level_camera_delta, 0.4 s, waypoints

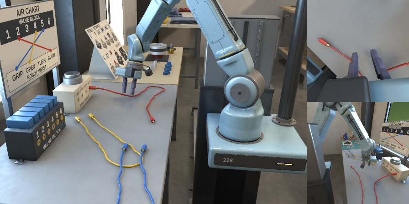R -88 436 1190, -15 95 -27, -88 -1 48, 28. Camera 524, 0 38 93, 100 0 0

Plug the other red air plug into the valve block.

R565507449500447500504
